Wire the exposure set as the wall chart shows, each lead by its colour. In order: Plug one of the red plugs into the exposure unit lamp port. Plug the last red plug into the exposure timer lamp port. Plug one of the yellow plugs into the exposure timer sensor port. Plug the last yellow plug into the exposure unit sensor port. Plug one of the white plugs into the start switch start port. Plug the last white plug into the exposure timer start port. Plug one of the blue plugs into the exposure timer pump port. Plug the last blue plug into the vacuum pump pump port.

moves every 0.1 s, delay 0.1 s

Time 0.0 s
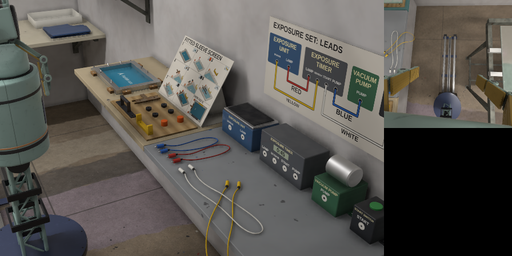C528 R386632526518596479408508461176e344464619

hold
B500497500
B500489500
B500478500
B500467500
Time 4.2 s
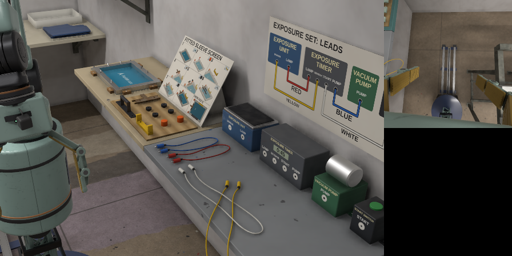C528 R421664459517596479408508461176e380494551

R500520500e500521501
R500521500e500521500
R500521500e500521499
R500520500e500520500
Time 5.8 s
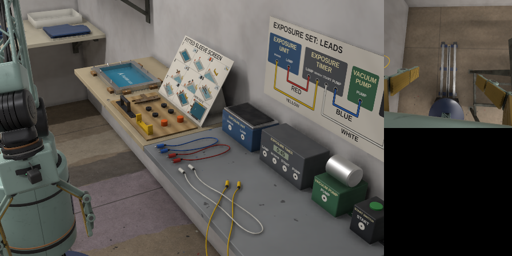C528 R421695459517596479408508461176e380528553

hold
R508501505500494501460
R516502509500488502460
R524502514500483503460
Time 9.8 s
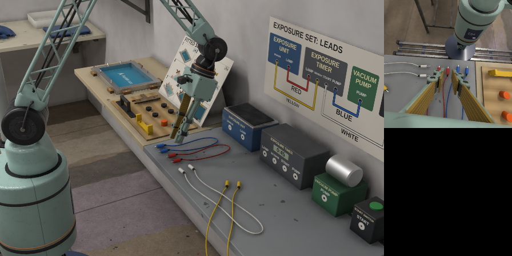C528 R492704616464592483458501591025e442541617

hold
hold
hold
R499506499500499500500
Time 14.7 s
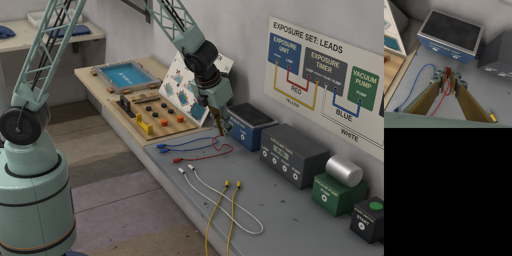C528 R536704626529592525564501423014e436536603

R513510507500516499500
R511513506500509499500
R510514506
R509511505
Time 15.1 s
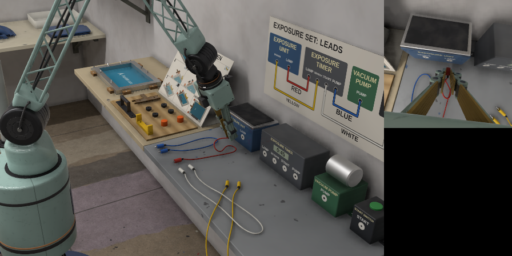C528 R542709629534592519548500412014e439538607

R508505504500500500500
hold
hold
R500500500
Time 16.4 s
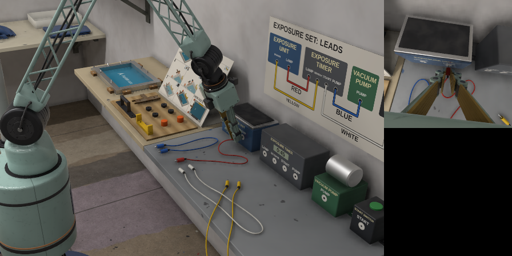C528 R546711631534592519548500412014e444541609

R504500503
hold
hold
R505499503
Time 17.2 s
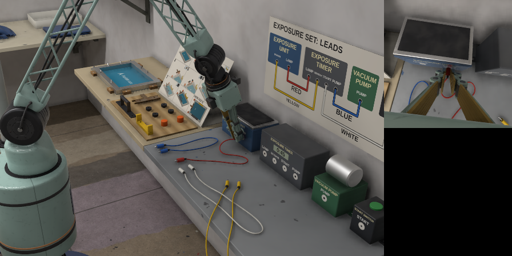C528 R548711632533593518548500412014e445542610

R505499503
hold
hold
R503500501
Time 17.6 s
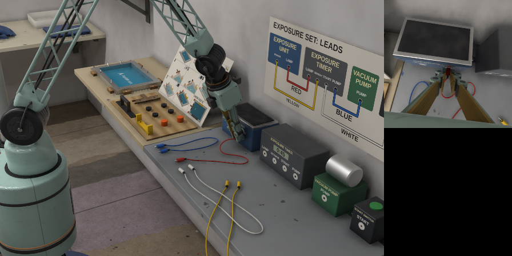C528 R548711632532593518548500412014e446542610

R501500501
R500500500
R499500500
hold
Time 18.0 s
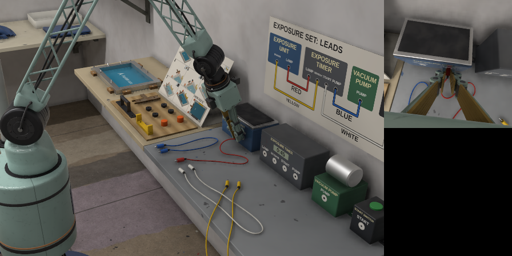C528 R548711632534592518548500412014e445542610

R499500500
hold
hold
R499500500500500499511
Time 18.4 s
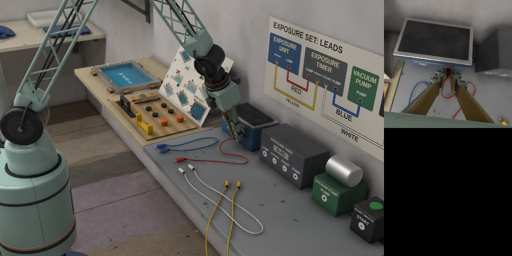C528 R548711632533593518548500412014e445542610

hold
hold
hold
hold
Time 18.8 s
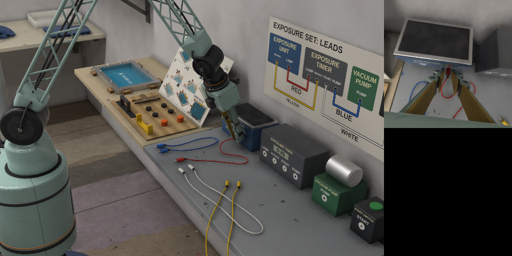C528 R548711632534592519548500412025e445541610

R499495499
R497489498
R492480496500500501500
R488476494499500503500
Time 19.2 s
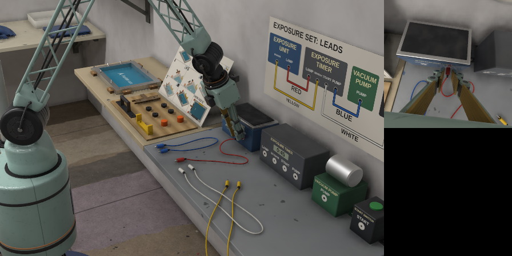C528 R547708631534592519548500412025e443540609

R479476489497501506500
R471483485494502510500
R461490480492504516500
R451496475489505522500
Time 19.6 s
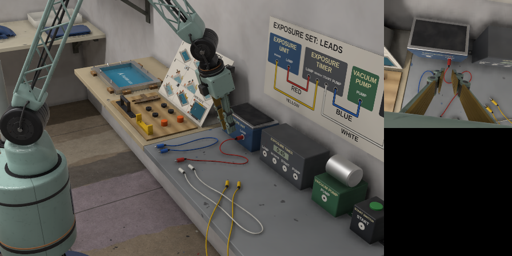C528 R537699627525596514546500411025e433535608

R446499471487505525500
R445501471487505526500
R450504473489505524500
R457507477490504522500
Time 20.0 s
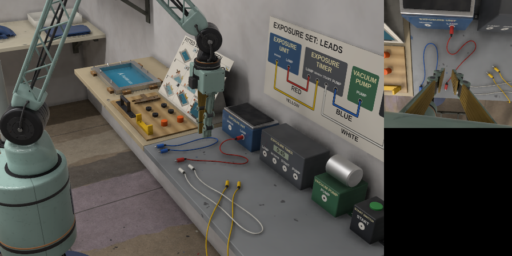C528 R514698615494600498539501408025e431534609

R466510482492503518500
R476515488494502514500
R485514493496501510500
R493512497
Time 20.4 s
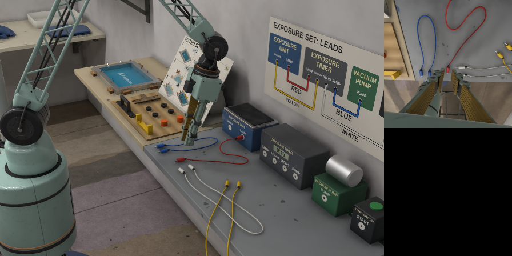C528 R501703608474596491535500406025e439538609

R497507499
R499503500
hold
hold
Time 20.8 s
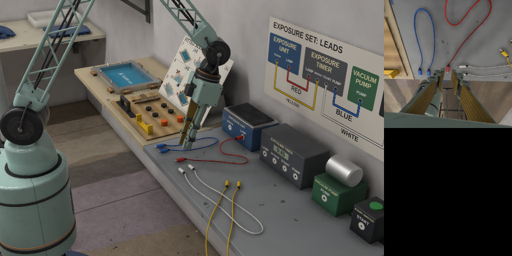C528 R500705608471595489535500406025e443540609

R498506500
R496513499
R495521498
R494525498
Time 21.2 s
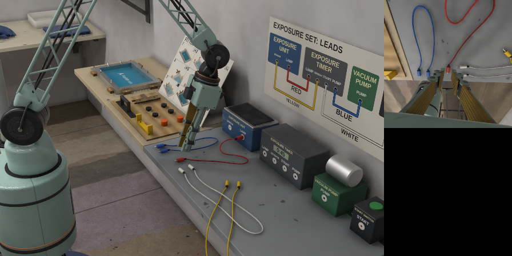C528 R499709608471595489535500406025e444541610

R496524499
R498519499
R500512500
R500508500
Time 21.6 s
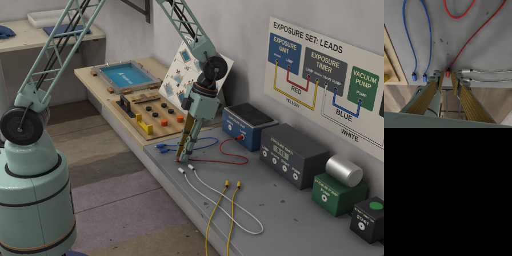C528 R498718607470595489535500406025e450545610

hold
hold
R500502500500500500490
R500502500500500500490
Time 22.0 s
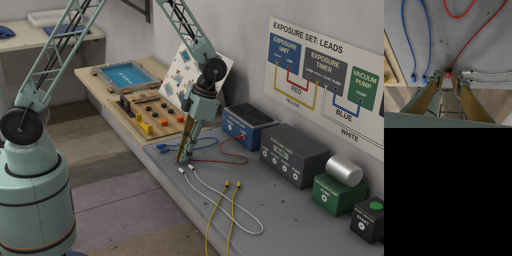C528 R498719607471595489535500406025e451545610

R500502500500500500490
R499502500500500501490
R500501500500500501492
R500501500500500500493
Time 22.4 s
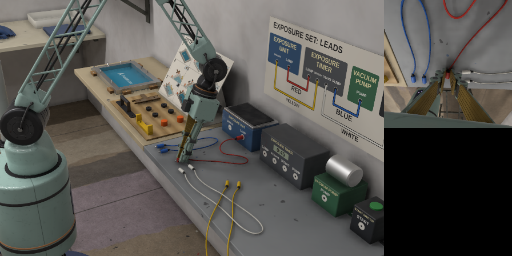C528 R498719607470595489535500406014e451545610

R499500500500500500493
R499495500
R500488500
R502478500500498500500
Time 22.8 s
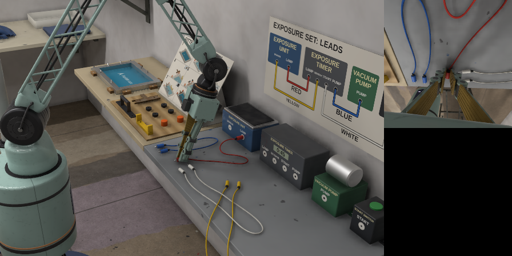C528 R498718607470595489535500406013e451545610

R504473499500494500500
R508474499500486500500
R514479499500478501500
R519484499499469501500
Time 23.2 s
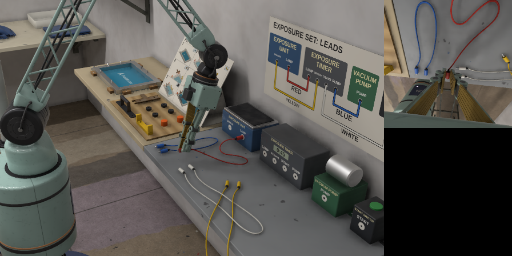C528 R500707607473595486548501412013e444541610

R523489498499463500500
R524492498499460499500
R525496497499459499500
R525498497499458499500
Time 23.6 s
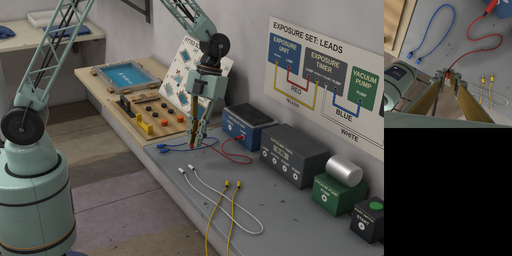C528 R510703606483595474586501450013e441540614

R525499497500458498500
R524499496500458498500
R524500496500458498500
R525500496500458498500
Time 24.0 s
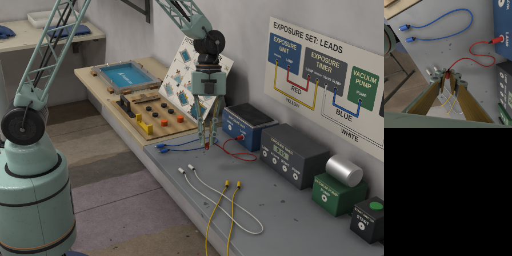C528 R520702604501595469600502509013e438538616

R524500495501459498500
R522499495501462499500
R521500495501465499500
R519500496501468498500
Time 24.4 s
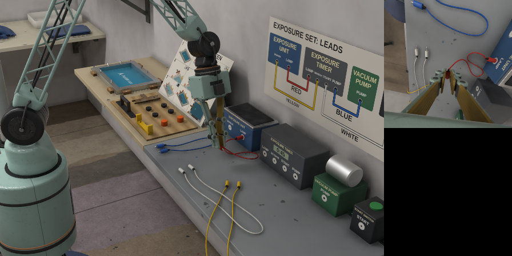C528 R530702602518595475578501562013e435536613

R517500495500472498500
R515499496500475499500
R515500496500476499500
R514500496501478499500
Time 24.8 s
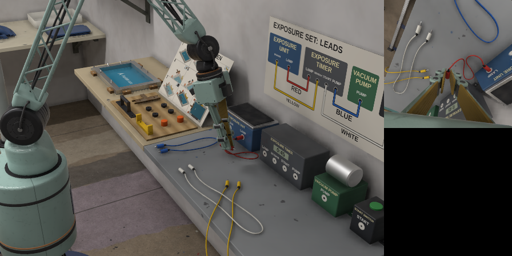C528 R537702601527595485547501588013e434535608

R513501496501480499500
R512501497501481500500
R512501497500481500500
R513501497500481499500
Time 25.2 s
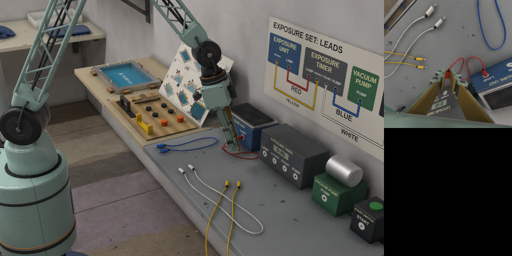C528 R542702599530595494519500598013e436536604

R513501497501481499500
R513501497501481499500
R513501497501481500500
R514503498501480500500
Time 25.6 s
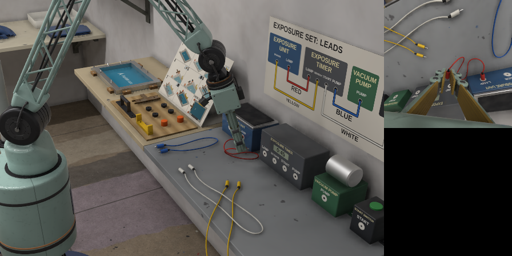C528 R548703598531595503491500600013e439538600

R516504498501479499500
R516505498500479499500
R515507499500482499500
R514510500501486499500
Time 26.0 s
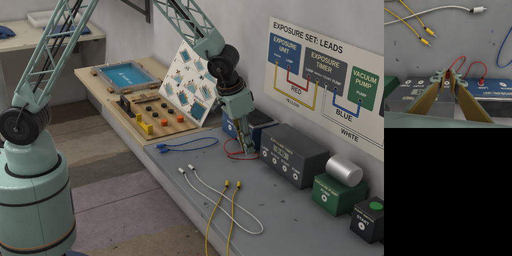C528 R554705597528595512461500592013e445542595

R513514502501492499500
R511516505
R509511506
R507505505
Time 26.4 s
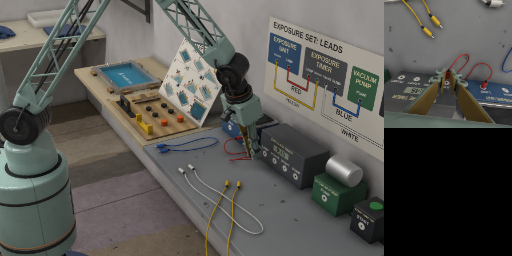C528 R560711598527595515452499588013e453547593

hold
hold
hold
hold
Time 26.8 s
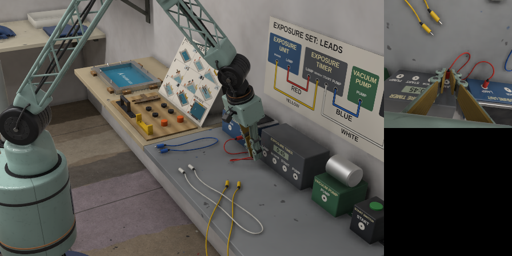C528 R561711599528595515452500588013e455548594

R503499501
R505499502
R506499503
R506500503
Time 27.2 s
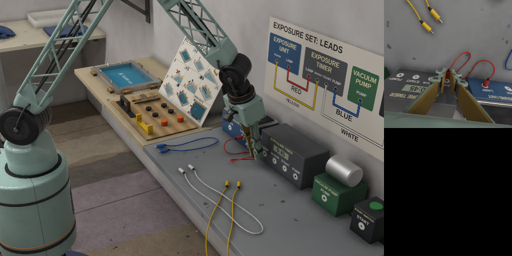C528 R562711599527595515452500588013e455548594

R505500503
R505501502
R504500501
hold
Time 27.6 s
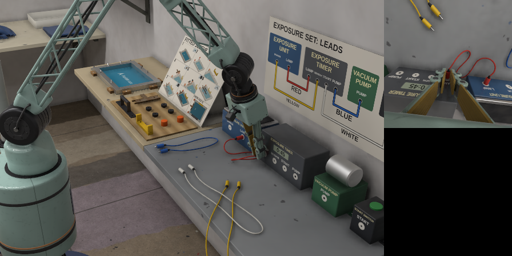C528 R564711600527595515452500588013e456549595

hold
R505500502
R507500503
R508500503
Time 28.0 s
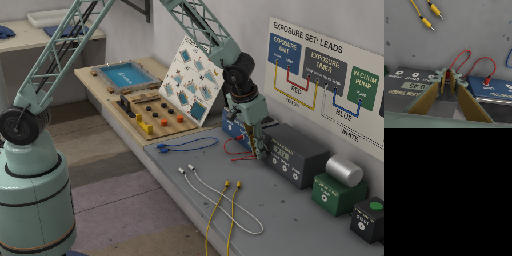C528 R564711601527595515452499588013e457549595

R508501503
R506501503
hold
hold
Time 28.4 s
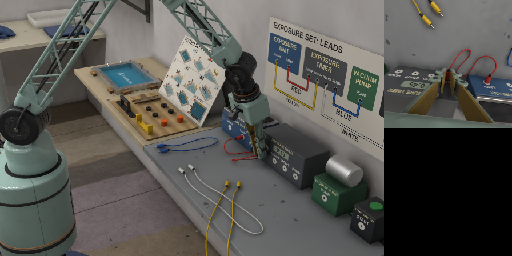C528 R565711601526595515452499588013e458550595

R503500501
R501500500
R500500499
hold
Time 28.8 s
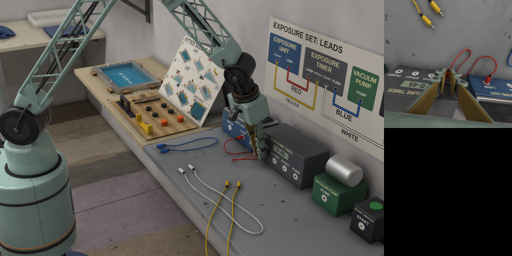C528 R565711601528595515452500588013e457549595

R499499499
hold
hold
R499500499500500500510
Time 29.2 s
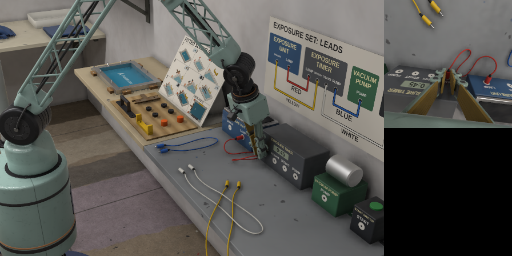C528 R565711601528595516452500588013e457549595

R500499499499500502508
R499500499499500501500
hold
hold
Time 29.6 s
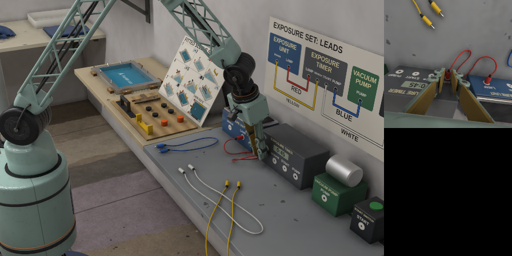C528 R565711601527595515452500588022e457549595

hold
R500497500
R498492499
R496485497
R493478495500499500500
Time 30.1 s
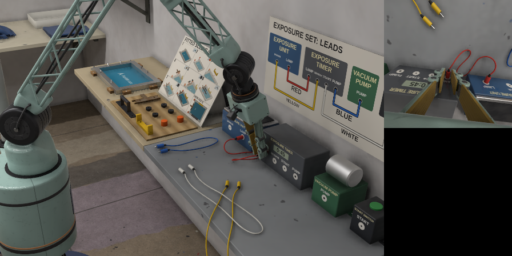C528 R565709601527595515452500588022e456548595

R490476489500495500500
R487479482501489500500
R486486474502483499500
R484493469502479499500
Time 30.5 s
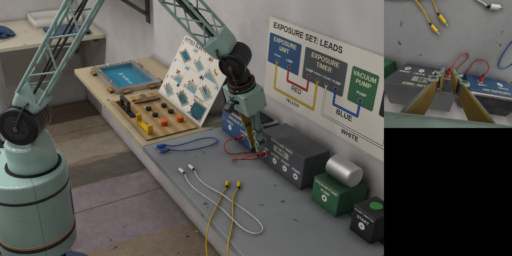C528 R561700596527595517445500584022e449544592

R484498467502477499500
R484501464502475499500
R482502460502472499500
R481503459503471500500
